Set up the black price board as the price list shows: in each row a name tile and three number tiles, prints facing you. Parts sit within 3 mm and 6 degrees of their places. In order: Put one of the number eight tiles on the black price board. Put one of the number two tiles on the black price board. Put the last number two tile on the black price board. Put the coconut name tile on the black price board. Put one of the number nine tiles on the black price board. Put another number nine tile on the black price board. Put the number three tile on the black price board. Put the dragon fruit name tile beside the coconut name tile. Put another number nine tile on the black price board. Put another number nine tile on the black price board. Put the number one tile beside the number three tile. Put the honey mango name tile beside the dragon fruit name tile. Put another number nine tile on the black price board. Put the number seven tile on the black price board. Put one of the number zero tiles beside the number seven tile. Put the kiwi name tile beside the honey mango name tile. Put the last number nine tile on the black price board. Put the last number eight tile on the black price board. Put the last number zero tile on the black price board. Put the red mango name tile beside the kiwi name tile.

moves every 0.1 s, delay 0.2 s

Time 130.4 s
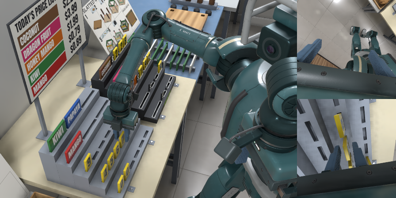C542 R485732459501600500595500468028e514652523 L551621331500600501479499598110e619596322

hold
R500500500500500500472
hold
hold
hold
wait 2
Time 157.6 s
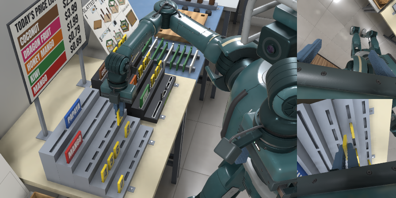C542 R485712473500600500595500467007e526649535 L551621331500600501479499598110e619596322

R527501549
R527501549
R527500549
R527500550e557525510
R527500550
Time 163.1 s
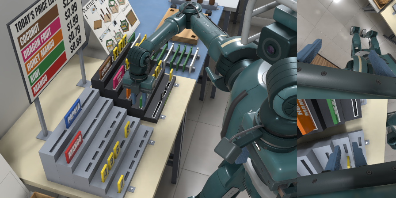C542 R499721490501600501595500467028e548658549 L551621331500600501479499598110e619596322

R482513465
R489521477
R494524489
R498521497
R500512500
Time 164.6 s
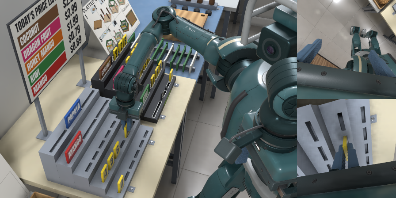C542 R489732471500600501595500467007e524655534 L551621331500600501479499598110e619596322

R500488501
R501476502
R504465507
R508461515
R514469528
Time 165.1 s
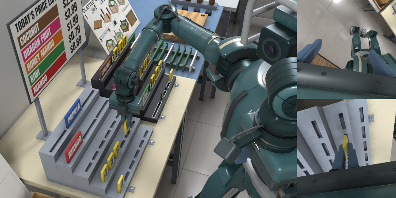C542 R489725472500600501595500467007e525653535 L551621331500600501479499598110e619596322

R520481540
R524493546
R525502547
R525506547
R525507547
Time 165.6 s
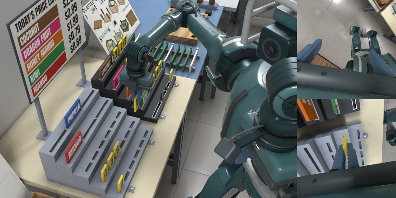C542 R499713491500600500595500467007e544655547 L551621331500600501479499598110e619596322

R525507547
R524506547e554520503
R524506548e552521498
R524507547e548519494
R525507548
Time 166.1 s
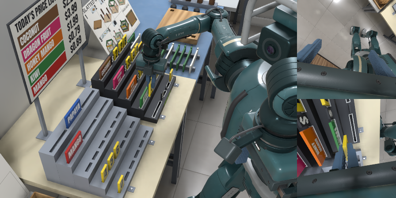C542 R513717517500600500595500468007e575666554 L551621331500600501479499598110e619596322

R525507548
R524509547e536505490
R523513545e530506489
R519521537e522505491
R515527528e515504493
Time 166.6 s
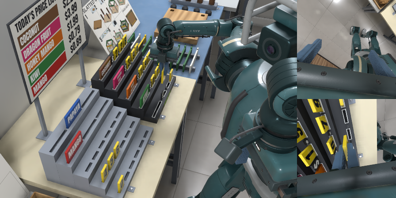C542 R527722543500600500595499467007e599673549 L551621331500600501479499598110e619596322

R508526516e508504496
R503522506
R500513500
hold
hold
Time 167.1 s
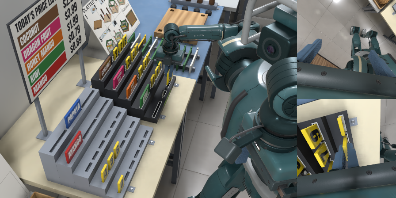C542 R532734553501600500595499467007e607675546 L551621331500600501479499598110e619596322

hold
R500502500
R500504500
R500508500
R500510500
R501512500
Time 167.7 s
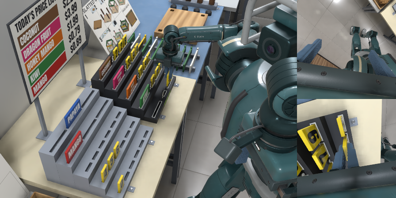C542 R532736553501600500595499467007e606675546 L551621331500600501479499598110e619596322

R500511500
R500507500e499505499
Re500504499
hold
hold
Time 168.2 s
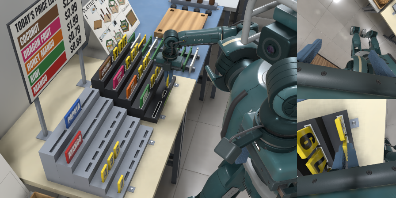C542 R532741553501600500595499467007e606676546 L551621331500600501479499598110e619596322

R500499500500500500521
hold
R500498500
R500496500
R500489499
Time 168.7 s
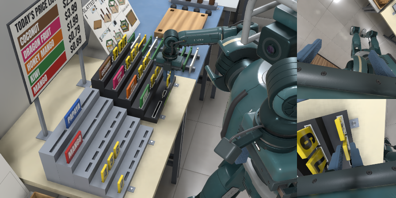C542 R532740553501600500595499467023e606676546 L551621331500600501479499598110e619596322

R499480496
R495474485e497497502
R490474471e491499504
R486482459e484500506
R483491452e476498509
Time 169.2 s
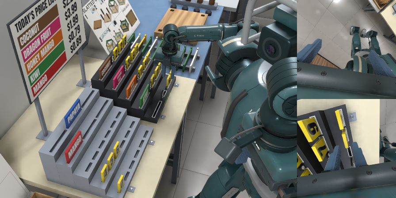C542 R531731548501600500595500467028e606674546 L551621331500600501479499598110e619596322

R483497449e470497510
R483500449e464495510
R483500449e459491510
R483500449e451487508
R483501448e446483506
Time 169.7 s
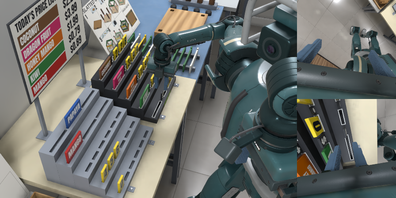C542 R522727522501600501595499467028e592673551 L551621331500600501479499598110e619596322

R483501449e441477502
R483500448e435473495
R483501449499500500500e434474487
R482501448e433476480
R482501449
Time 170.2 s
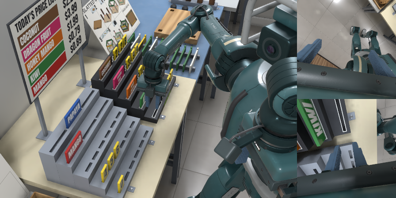C542 R512728494501600501595500468028e561662553 L551621331500600501479499598110e619596322

R483500450
R483500449
R483501449
R482501449e456490453
R482500449
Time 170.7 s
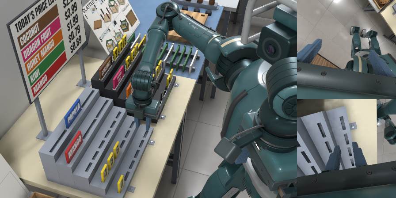C542 R503728466501600501595500468028e527652536 L551621331500600501479499598110e619596322

R482500449
R482501449
R482502449
R483504449
R483508451e484506449
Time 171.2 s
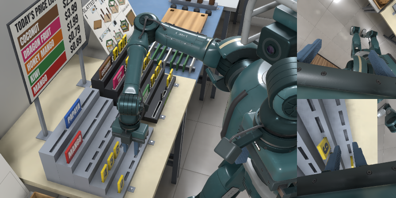C542 R493728438501600501595499467028e507649510 L551621331500600501479499598110e619596322

R487516462
R491523474
R495525488
R498521497
R500513500
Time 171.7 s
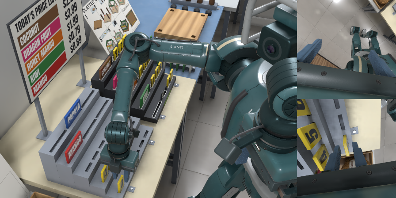C542 R486736418501600501595499467028e499654487 L551621331500600501479499598110e619596322

hold
hold
hold
R499500501500500500472
hold
R500500500
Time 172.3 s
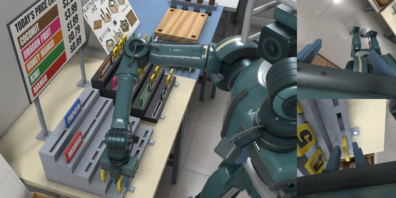C542 R486741417501600501595500467028e499658485 L551621331500600501479499598110e619596322

hold
hold
hold
R500494500
R500483501
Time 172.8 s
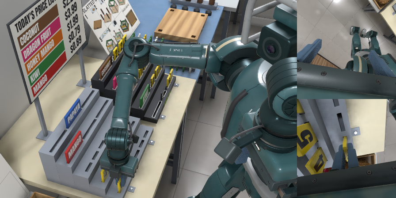C542 R486741418501600501595500467007e499658485 L551621331500600501479499598110e619596322

R503477510
R508478524
R513483537
R515488545
R516491548e518489547
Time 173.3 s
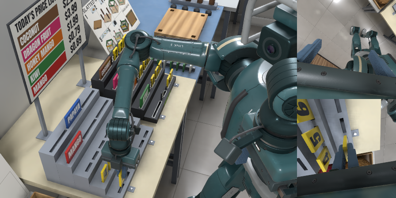C542 R487733422500600500595500467007e500653492 L551621331500600501479499598110e619596322

R517492549
R517492548
R517492549
R516492549
R516493549
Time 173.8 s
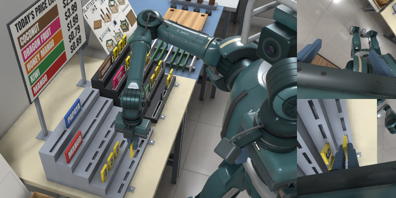C542 R496727448500600500595500467007e511648518 L551621331500600501479499598110e619596322

R517493548
R516492548
R516492549
R516492549
R516492549
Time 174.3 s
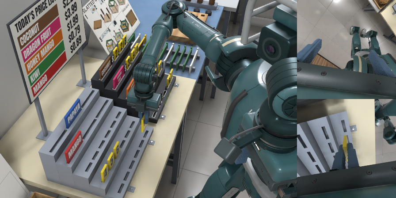C542 R505723475500600500595500468007e535652542 L551621331500600501479499598110e619596322

R516492549
R516493549e560527509
R515492550
R515492550
R516492551
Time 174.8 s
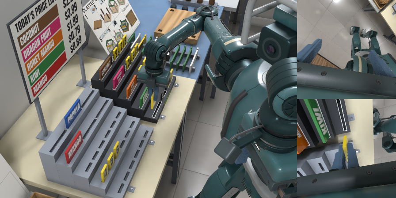C542 R515719502501600500595499468007e569665553 L551621331500600501479499598110e619596322

R516493549
R516495549e537498493
R514503544e531490494
R511517536
R506530522
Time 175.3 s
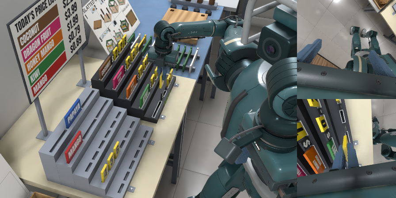C542 R524715528501600499595499468007e594672551 L551621331500600501479499598110e619596322

R503538510
R501536503e502503499
R500527500
R499517500
R500508500
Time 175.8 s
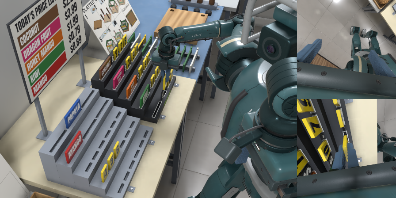C542 R528730539501600500595499468007e601670549 L551621331500600501479499598110e619596322

hold
hold
hold
R500501500
R500504500
R500508500
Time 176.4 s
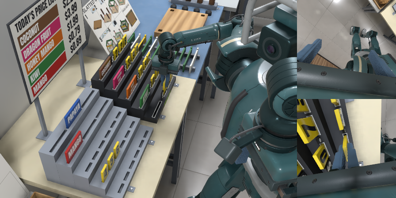C542 R528735539501600500595499467007e601671549 L551621331500600501479499598110e619596322

R500510500
R500511500
R500512500
R500508500
Re501505499
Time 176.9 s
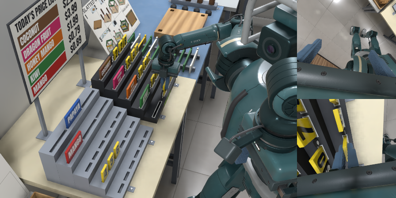C542 R527739539501600500595499467007e600670549 L551621331500600501479499598110e619596322

hold
hold
R500499500500500500521
hold
R500498500
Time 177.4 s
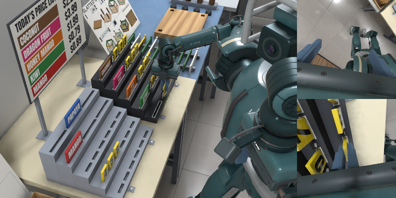C542 R527741539501600500595499467007e600672549 L551621331500600501479499598110e619596322

R500496500
R500488500
R499478498
R492467490
R484463480e482499506
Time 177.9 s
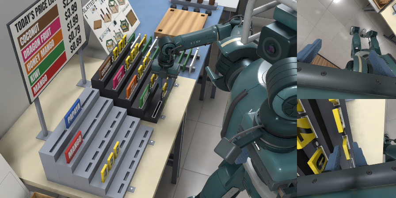C542 R527739539501600500595499467028e600671549 L551621331500600501479499598110e619596322

R476469469
R471478462
R468485458
R467489458
R467491457
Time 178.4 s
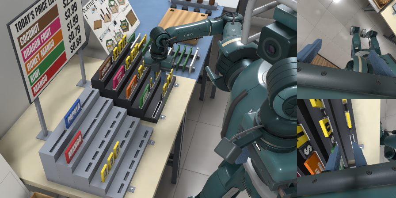C542 R518722526501600500595499468028e587668553 L551621331500600501479499598110e619596322

R467491456
R467491456
R467491457
R467491457
R466491457e449479474
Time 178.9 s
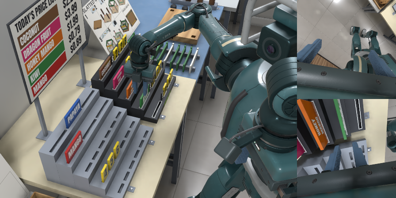C542 R499717502501600501595499467028e555659551 L551621331500600501479499598110e619596322

R466491457e452480470
R466490457e455485467
R467491456e459486464
R467492457e463489462
R466491457e466491459
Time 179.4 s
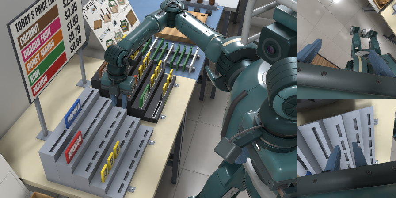C542 R481711479501600501595499467028e527649536 L551620331500600501479499598110e619596322

R467491457
R467491457
R467492458500500501500
R466492458
R468496460
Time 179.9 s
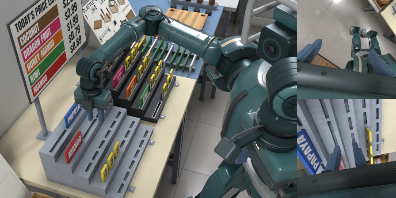C542 R463707455501600500595499467028e509645513 L551621331500600501479499598110e619596322

R476508469
R485521480
R492525492
R497522499
R500514501
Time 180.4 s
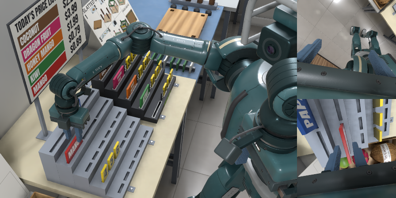C542 R449709436501600500595499467028e500648489 L551621331500600501479499598110e619596322

hold
hold
hold
hold
R499500500500500500472
hold
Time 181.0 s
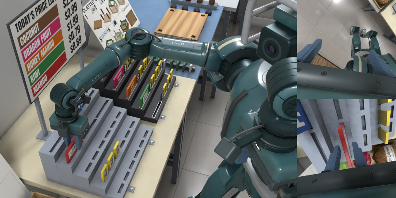C542 R448715436501600500595499467028e500651489 L551621331500600501479499598110e619596322

hold
hold
hold
hold
R500498500
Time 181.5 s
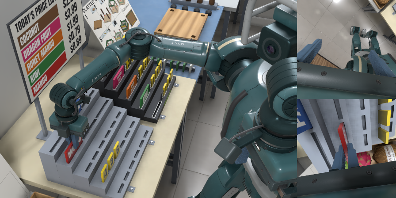C542 R448715436501600500595499467007e500651488 L551621331500600501479499598110e619596322

R500488501
R502478503
R512476512
R522481523
R530490534e515489545
R535499539e520494550
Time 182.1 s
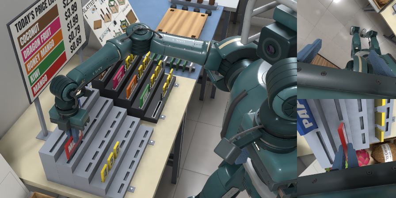C542 R450708438500600500595500468007e501647492 L551621331500600501479499598110e619596322

R537505541e523499550
R537507541e525502546
R537507540
R537506540
R537507541
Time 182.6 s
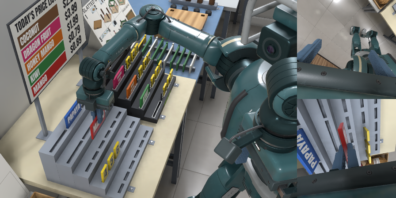C542 R468707458500600500595500468007e512644518 L551621331500600501479499598110e619596322

R536507540
R537507540
R536506540
R537506541
R536506540
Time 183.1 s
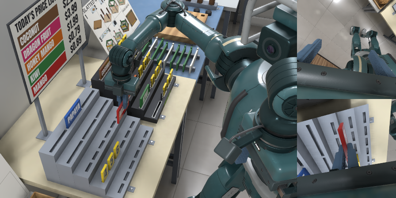C542 R488710480500600500595500468007e532650540 L551621331500600501479499598110e619596322

R536507540
R535509539
R534517537e559523509
R530525533e553521503
R522533524e540514500
